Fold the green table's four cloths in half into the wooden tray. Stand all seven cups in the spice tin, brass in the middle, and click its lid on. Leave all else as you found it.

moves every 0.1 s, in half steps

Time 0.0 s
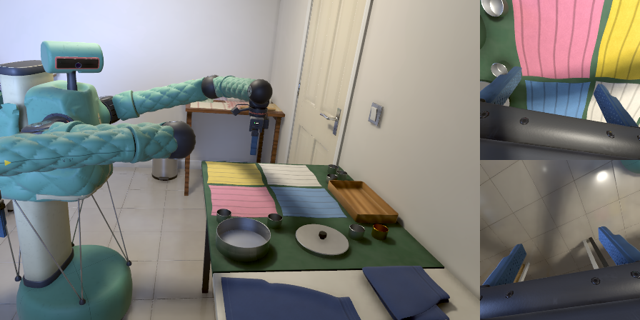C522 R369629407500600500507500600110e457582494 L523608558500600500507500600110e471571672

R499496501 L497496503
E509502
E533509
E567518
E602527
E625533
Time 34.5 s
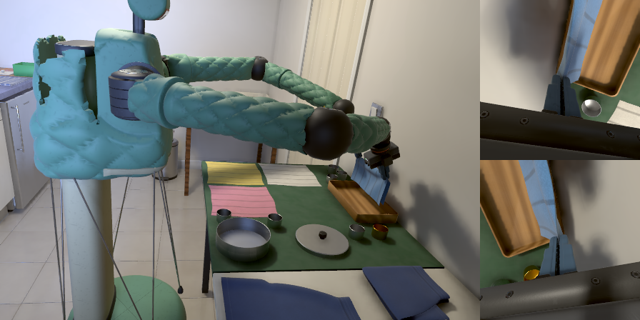C522 R648620541544587521587453513003e548549429 L641620594548587493413547488003e523546685

R538504505501502492500 L537504507501500492500
R526500504501502494500 L523504505501500494500
R512498504 L512500504
hold
R498496502
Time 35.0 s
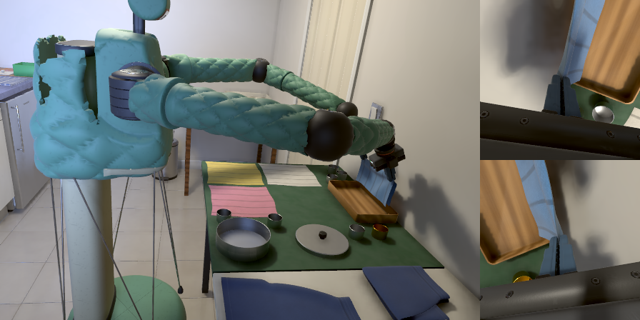C522 R653621542547586521586450511003e549551432 L646621595551586493414550489003e525547683

hold
hold
hold
hold
R496496501 L496496501
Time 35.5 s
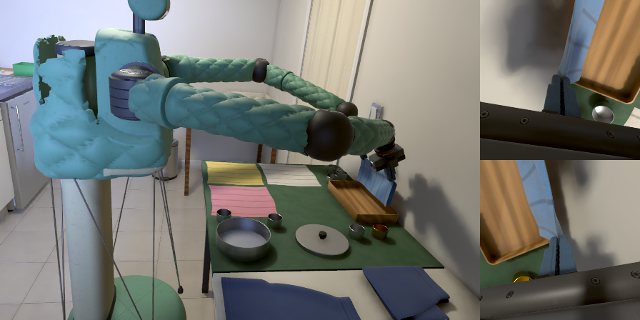C522 R653621542547586521586450511003e549551432 L646621595551586493414550489003e525547683

hold
hold
R498496502
L498496502
hold
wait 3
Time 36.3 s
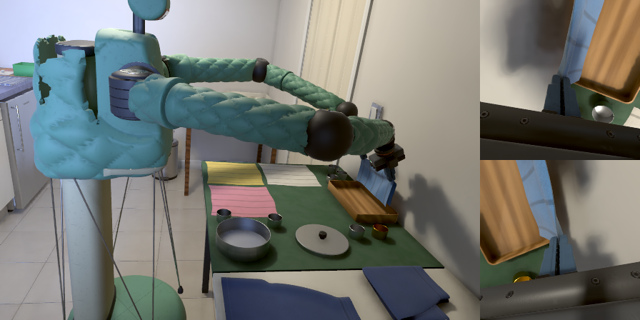C522 R653621542547586521586450511003e549551432 L646621595551586493414550489003e525547683

R504500501 L504500501
R512504502 L512504502
R520512501 L520512501
R524518501 L522518499
R520524501e515522534 L520526499
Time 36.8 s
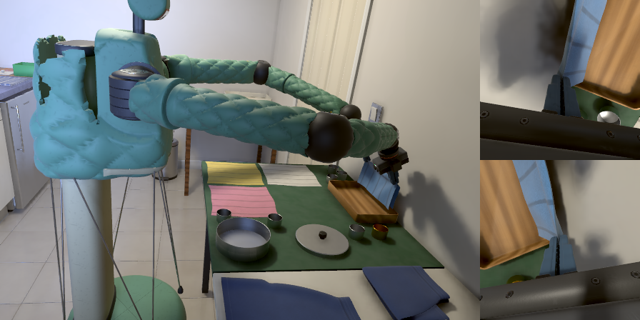C522 R658624542547586521586450511003e550553434 L651624595551586493414550489003e527549680

R514526500e514520532 L514528500e519526468
R506522501 L508524503e514526476
R502514500 L502512500e509520481
R496514501 L496514501
R496506501 L494506499
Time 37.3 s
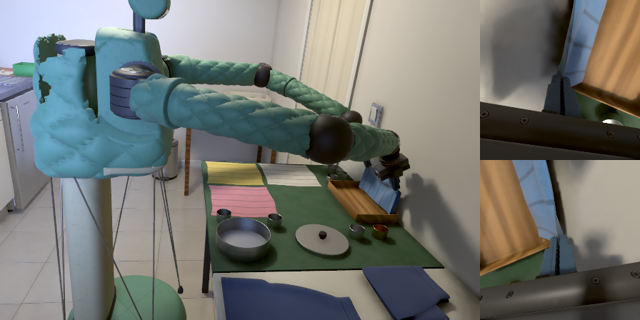C522 R660630542547586521586450511003e551554437 L653630595551586493414550488003e528552678

R488514500 L488514500
R484516498 L484516500
R478516497500500502500 L478516499498500502500
R472516496 L472516496
R468516498497500504500 L470516498499500504500
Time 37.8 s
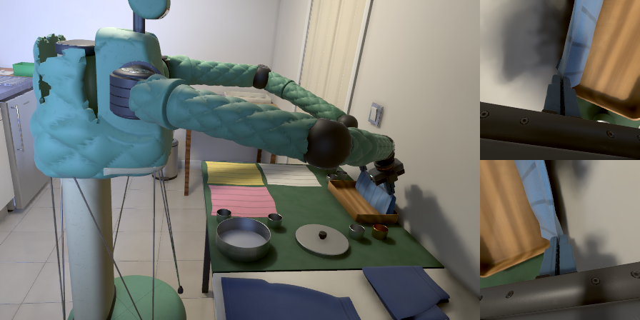C522 R655635541546586521586451512003e550556434 L648635594550586492414549488003e527555679

R468518498497500504500 L470516498
R472518498499500504500 L470518498499500504500
R472520498499500504500 L472522498499500504500
R474520498499500504500 L474522498499500504500
R474520496499500504500 L472522496499500504500
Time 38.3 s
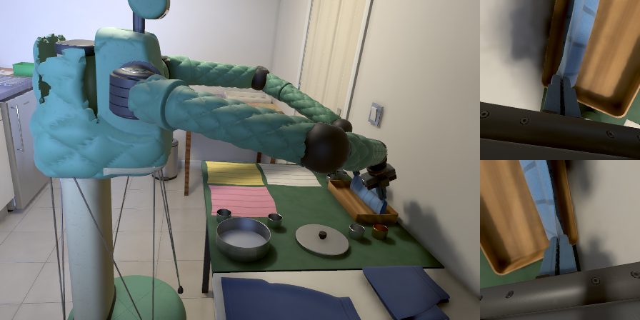C522 R648641540543588520588454512003e549558432 L641640593547588492412546488003e525557682

R472520496499498504500 L472522496499500506500
R472520498499498504500 L472520498
R472522498499500506500 L472520498499500504500
R472522498499500506500 L472520498499500506500
R474520498499500506500 L474520498499500506500e508514487
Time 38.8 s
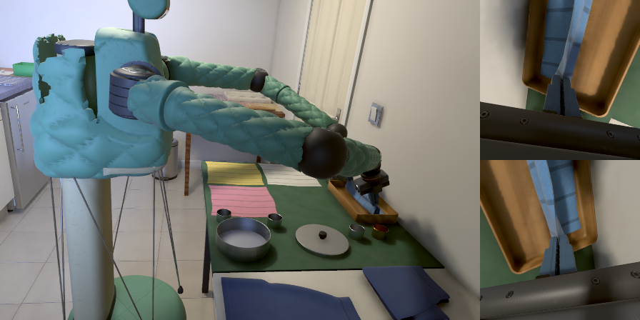C522 R642647539539590520590459513003e548561430 L634647592543590492410541488003e524559683

R474520498499500506500 L474520498499500506500
R474518496499500506500 L474520498499500506500
R472518496499500506500 L474520498499500506500
R472520496499500506500e505510511 L472520496499500506500
R474520498e505512511 L472520496499500506500
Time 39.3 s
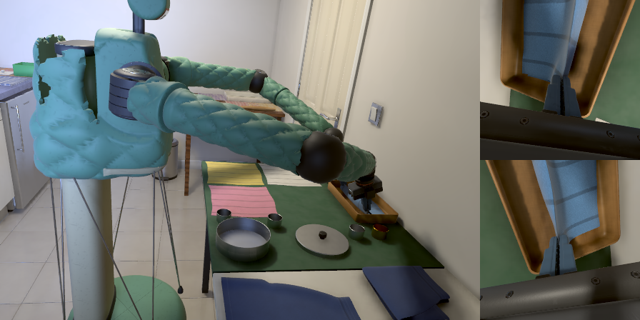C522 R635653538534592519592463513003e547563428 L628653591538592491408537487003e524561684

R476516499497500504500 L476518499
R478514499497500504500 L480514499499500504500
R484508500499500504500 L484510500
R488506498 L486506498500500502500
R492502499
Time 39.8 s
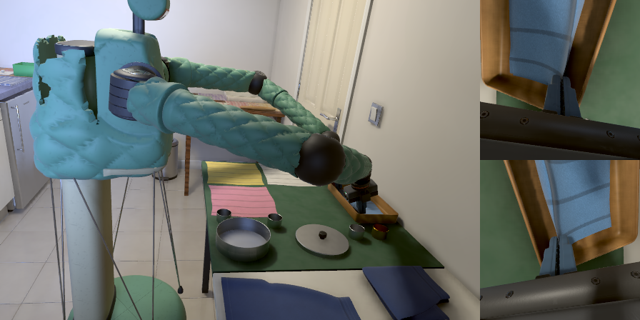C522 R632656538532593519593466513003e546564428 L624656591536593491407534487003e523563685

hold
hold
R498496502500500500513 L498498502500500500514
hold
hold
hold
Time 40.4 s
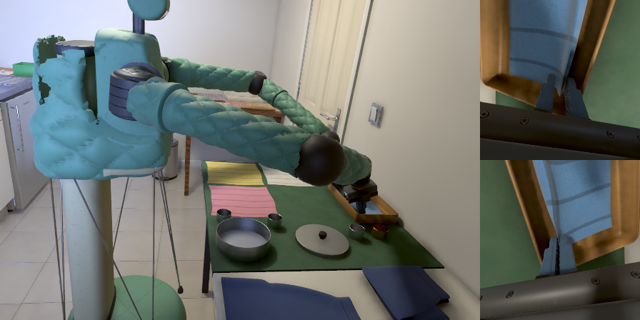C522 R632656538532593519593466513005e546564427 L624656591535593491407534487017e523563685

hold
hold
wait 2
L498494502
R496490501 L496488501
R496480501 L494480501
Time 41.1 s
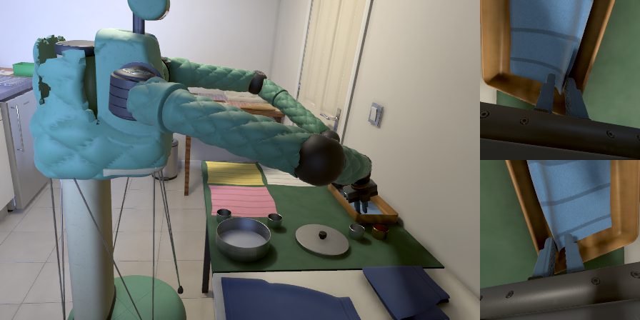C522 R631655538531593519593466513016e546564427 L624655591535593491407534487017e523563685

R494468501500500502500 L492470501500500502500
R490460501499500504509 L492462501499500504508
R488450500499500506500 L488452498499500506500
R484446498497500508519 L484448498499500508518
R480442497498500512500 L480440499498500512500e505480495
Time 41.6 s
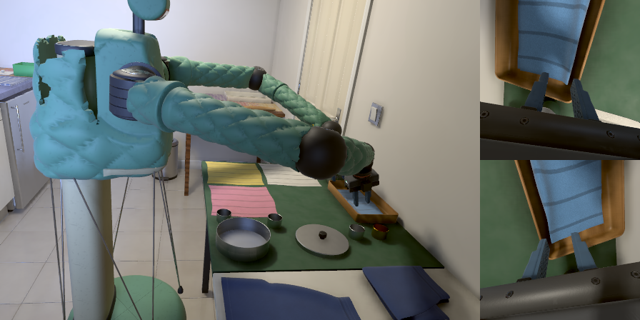C522 R629645537527595518595471514035e546559426 L621645591531595490405530487035e522558687

R476446499498500514500 L476446499498500514500e503480496
R482462499 L482462499e505490493
R490484501 Le508502489
hold
hold
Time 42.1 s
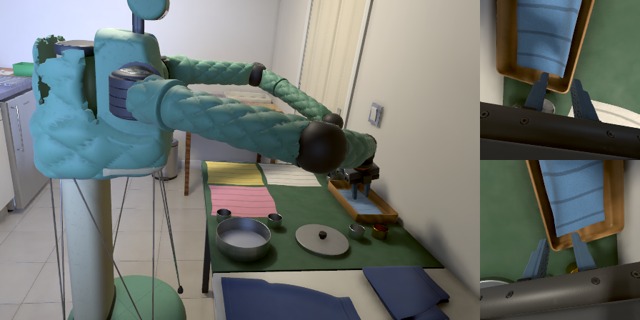C522 R626639537522596517596476514035e545556425 L619639590526596490404524487035e522554687

hold
hold
R484492500500500502516 L484494500500500502516
R470490498 L470492498
R452490497499500504500 L452490495497500504500
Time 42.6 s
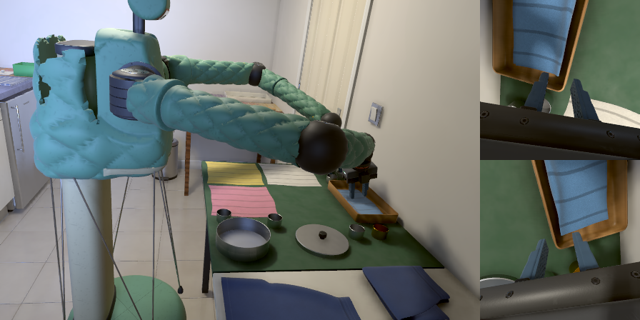C522 R623638537521596517596477514049e545555423 L615638590525596490404523487045e521553688

R438488497499500504500e495494491 L438488495499500506500
R424486493499500506500 L424488495499500506500
R412486492499500508500 L414488494499500506500
R404492493499500508500 L406490493499500508500
R404492493497500508500 L406490491499500508500e485498520
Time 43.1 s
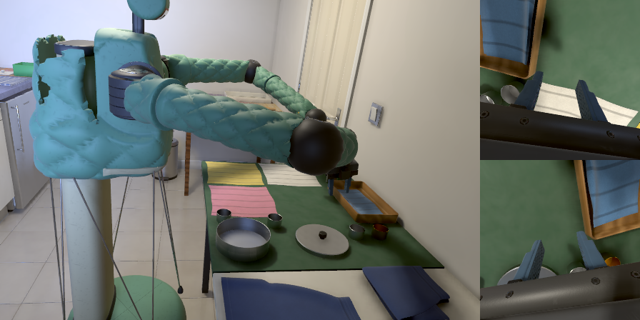C522 R602636535516597517597482514051e540553415 L594636588519597489403518487051e516552696

R404496493497500508500 L404494491499500508500e487500518
R406496491499500508500 L406496493499500508500e485502518
R404498493499500508500 L406500493499500508500e485506518
R404500493499500508500 L406500493499500508500e485508518
R404504493499500508500 L406502491499500508500e488510514
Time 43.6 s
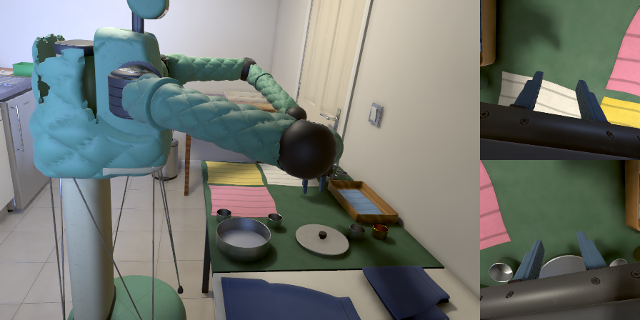C522 R580636533510598515598487514051e534552408 L573636586514598488402513486051e510550702

R406504491499500508500 L408504491499500508500e488510514
R404506491499500508500 L406506491499500506500e488510512
R406508493499500506500 L406508491499500506500e490510511
R404510493499500506500 L406510491499500506500
R406510493499500506500e491510491 L408510493499500508500
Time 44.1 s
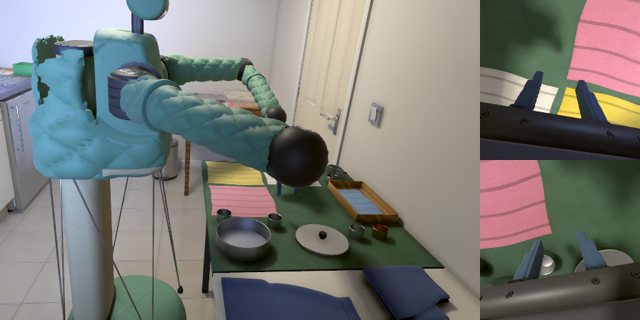C522 R553638530505599515599493514051e529555402 L547638583509599487401507486051e506552706

R406512493499500506500e491512491 L406514493499500508500
R408514493499500506500e493512493 L406516493499500506500
R406522491499500506500 L404520491499500506500
R410524491499500506500 L410524491
R416540492499500506500 L418540493499500504500
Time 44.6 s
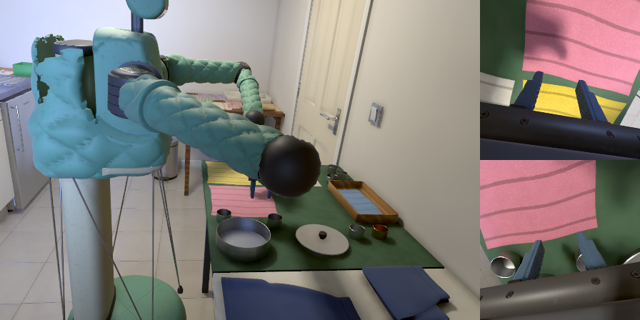C522 R532643528500599514599498513051e526559398 L525643581504599487401502486051e503557709

R428550494e501532506 L428552494499500504500
R446558496e505534509 L446558496e501540494
R468556500500500502500 L468556498500500502500
R484548500 L484546500
R494534499 L492536501
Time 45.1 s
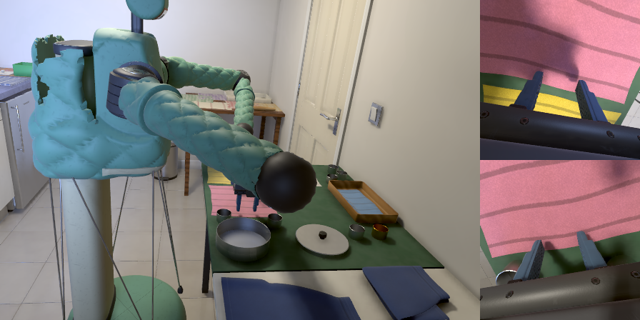C522 R520658527498599514599500513051e526567399 L514658580502599486401500486051e503567708

R496522499 L496524499
R496514501 L498514500
R498508502 L498508500
R498504502 L498504502
R498502500 L498502500
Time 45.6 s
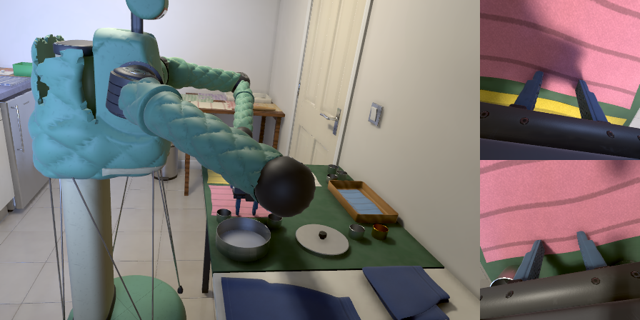C522 R520661527498599514599500513051e526570400 L514661580502599486401500486051e503570707

L498502500
hold
hold
R498500500500500500492 L498502500500500500492
hold
hold
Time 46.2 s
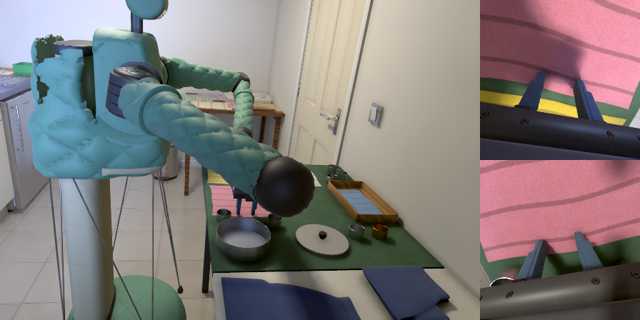C522 R520661527498599514599500513043e526570399 L514661580502599487401500486043e503570707

hold
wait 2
R500500500498500500496 L498502502498500500496
hold
hold
L498502500
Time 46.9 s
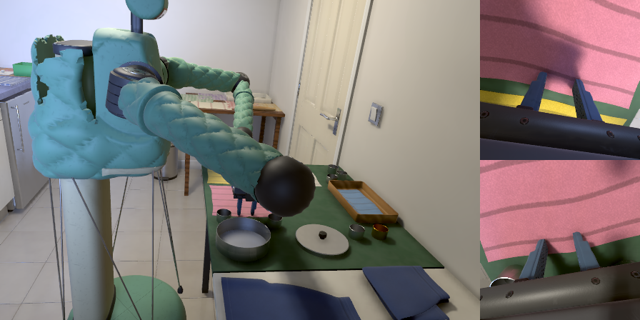C522 R520661527498599514599500514040e526570400 L514661580502599486401500486040e503570708

R498500500500500500494 L498502500500500500493
hold
hold
hold
R498500502500500500495 L498502500500500500495
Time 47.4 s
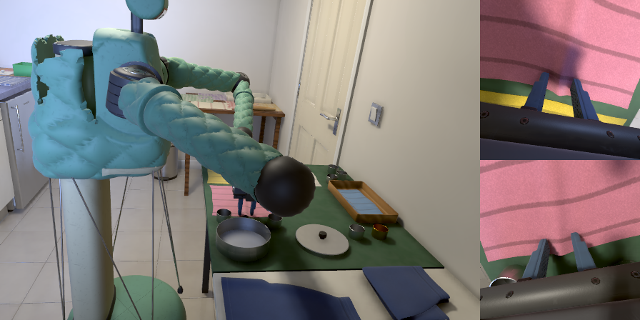C522 R520661527498599514599500514030e526570400 L514661580502599486401500486030e503570708

hold
hold
hold
R498500500500500500494 L498502502500500500493
hold
hold
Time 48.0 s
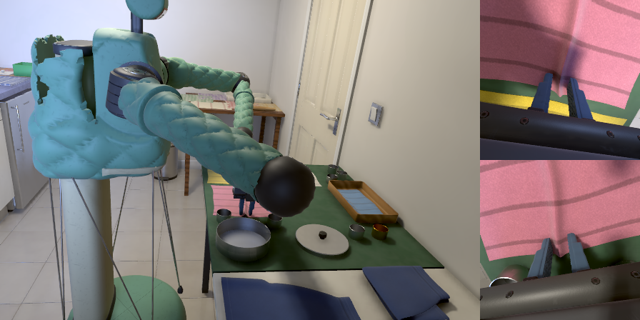C522 R520661527498599514599500514024e526570400 L514661580502599486401500486024e503570707

hold
R498500502500500500494 L496502499500500500495
hold
hold
hold
R498500500500500500493 L498502502500500500492
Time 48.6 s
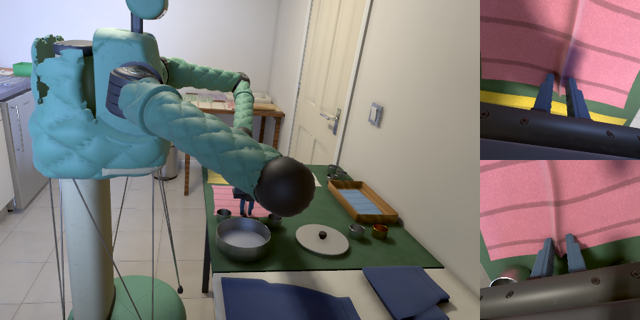C522 R520661527498599514599500514019e526570400 L514661580502599486401500486019e503570707

hold
hold
hold
R500500500500500500494 L498502502500500500494
R500500500500500500494 L498502502500500500494
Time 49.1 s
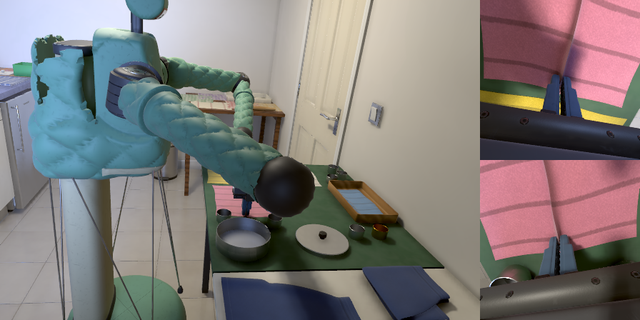C522 R520661527498599514599500514004e526570399 L514661580502599486401500486005e503570707

hold
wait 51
R500490502 L498490500
R500476502 L498476500
R502458500e504474501 L502460500500500500495e501474504
R504444501 L506444503e501462504
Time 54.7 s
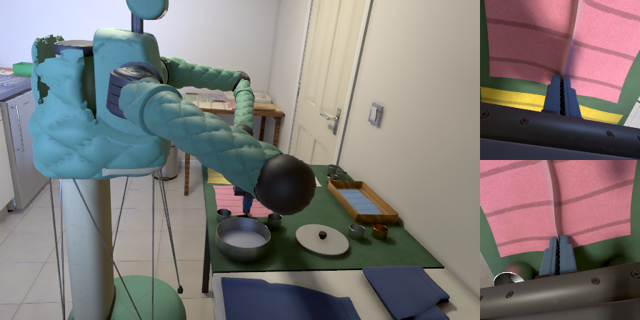C522 R521657527498599514599500514003e526567399 L514657580502599486401500486003e503568708

R510432503 L510432503e501452506
R518426503 L518426503
R530422504500500498500 L530424504500500498500
R538428505501500496500 L538430505501500496500
R548434507499500494500 L546434506501500494500
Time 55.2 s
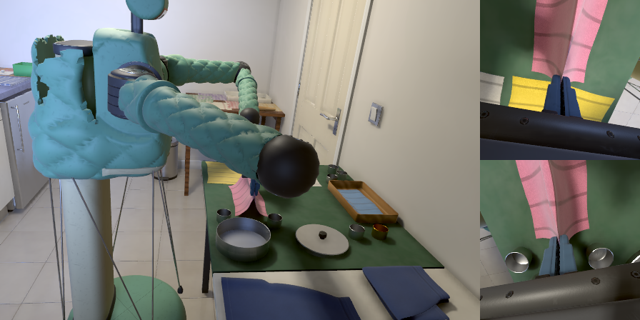C522 R527639528499599514599499514003e525557397 L520639581503599486401501486003e503556709

R553438508499500494500e509462507 L551438507501500494500e500458500
R557446508501500492500e507468505 L557446508501500492500e503460496
R564450507501500490500e505474507 L564450507501500490500
R568460505501500490500e507482509 L566460507501500490500
R570466508501500492500e510486512 L570466508501500490500
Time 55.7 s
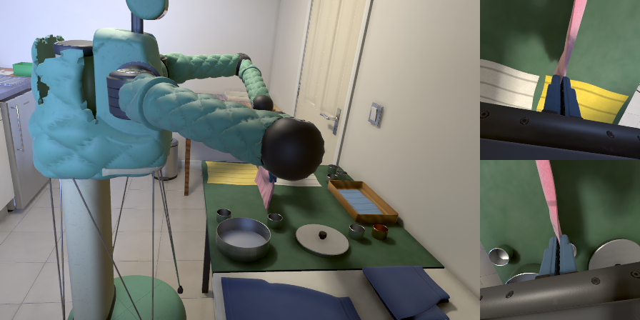C522 R541627529506599515599492514003e526549398 L534627582509599487401507486003e503546709

R572470508501500490500e512490516 L572470508501500490500
R574474508501500490500e514492518 L574472508501500490500
R572478508501500490500e514494516 L572478508501500490500
R578476507502500488500e514492516 L576478507502498488500
R576480507502500488500e516494518 L574480506502500488500
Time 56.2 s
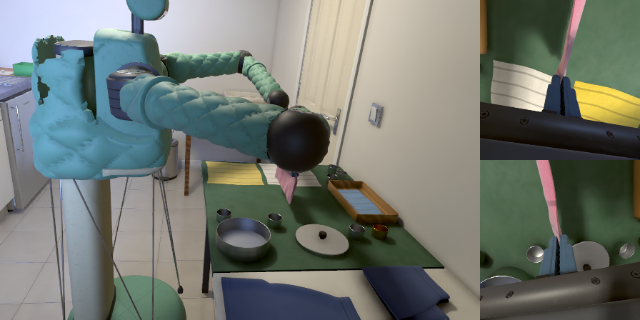C522 R562620531514598516598484514003e528546400 L556620584518598489402516486003e505542707

R576482507501500490500e517498521 L576482507502500488500
R576484509501500490500e519496523 L578482509500500488500
R576486509502500488500 L576488509499500490500
R578488509502502488500 L578488509501500490500
R576490509501500490500 L576490509502500488500e521500479
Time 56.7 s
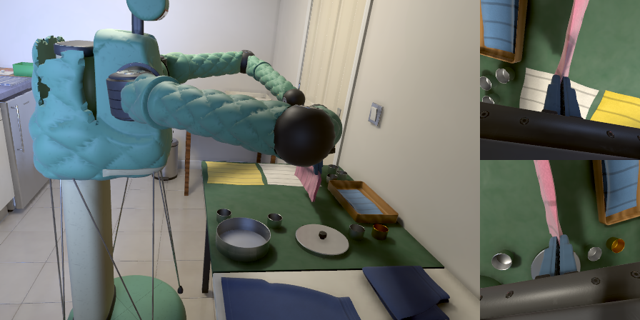C522 R583617533523596517596475513003e531545404 L576617586526596489404525487003e508541704

R576494509501500490500 L576494509502500488500e521504479
R578494509501500490500 L577494511501500490500e521508479
R577498511499500490500 L577498511501500490500e524514475
R577496511501500490500 L575498511501500490500e524508473
R577496511501500490500 L577498511501500490500
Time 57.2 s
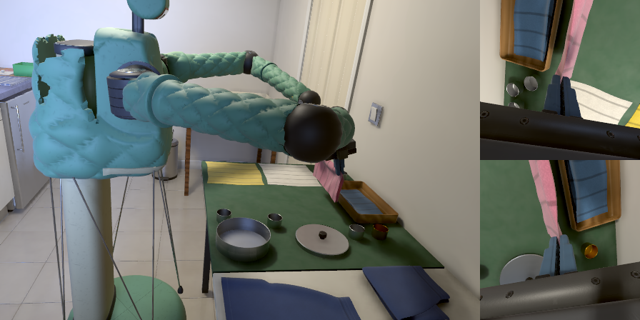C522 R604616535530594518594467513003e536544410 L597616588534594491406533487003e512541699

R580496509501502490500 L577498511501498490500
R579496511501500490500 L578496509501500490500
R577498511501500490500 L577498511501500492500
R576498509501500492500e528508544 L577498513501500492500e527512467
R577496511501500492500 L577498511501500490500
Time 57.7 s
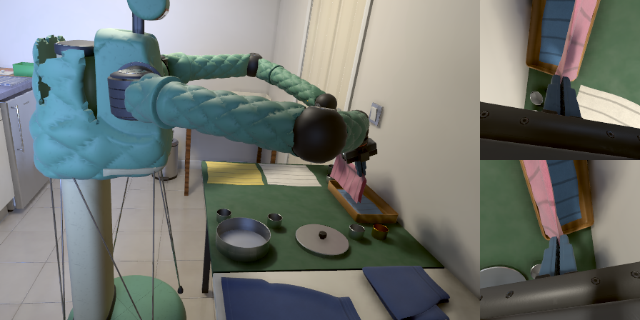C522 R622617537536591519591461513003e541546418 L615617590539592492408538488003e517543693

R577496511501500490500 L575498511501500490500
R577500511501500490500 L575500511501500490500
R577500511499500490500 L577498513499500490500
R577500513499500490500 L577500513499500490500
R573506512501500490500e528516556 L573508512501500490500e530524456
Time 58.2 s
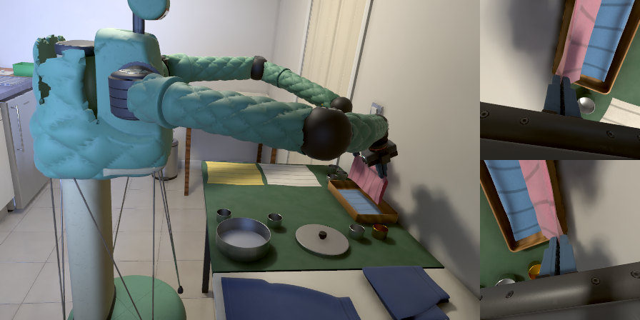C522 R645617540543588520588454513003e547549427 L638617593547588492412546488003e523546686

R569518512501500490500 L569518512501498490500e533526450
R553530507 L553528507
R535540507 L535538507501500496500
R520532503500502498500 L518534504
R506526503 L506528503
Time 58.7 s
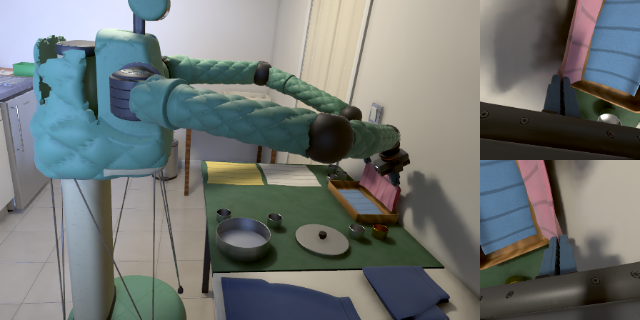C522 R659626541547586520586451512003e551553435 L651626595550586493414550488003e527551679

R498514502500500498500 L500512502
R496502501
hold
L496498501
hold
